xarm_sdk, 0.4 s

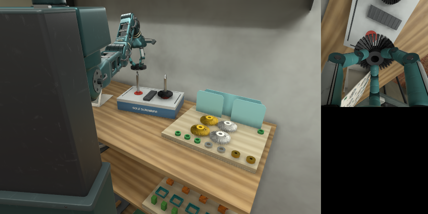R 721 -32 1071, -1 0 -100, -93 36 1, 29, tips 0 -22 151, 20 12 152, -20 12 152. Base. Camera -393 -259 1366, 89 8 -45, 9 -100 0
arm.set_servo_cartesian([721.5, -32.3, 1071.3, 179.5, -0.2, -110.9])
arm.set_gripper_position(167)
arm.move_thumb(0.0, -21.7, 151.4)
arm.move_index(20.1, 11.6, 151.6)
arm.move_middle(-20.4, 11.8, 151.6)
base.move(0.0, 0.0, 0.0)

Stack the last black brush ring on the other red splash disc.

arm.set_servo_cartesian([731.7, -19.7, 1061.7, 179.9, 0.0, -108.8])
arm.set_gripper_position(81)
arm.move_thumb(0.0, -7.1, 144.6)
arm.move_index(0.6, 0.6, 141.1)
arm.move_middle(0.4, -0.1, 140.7)
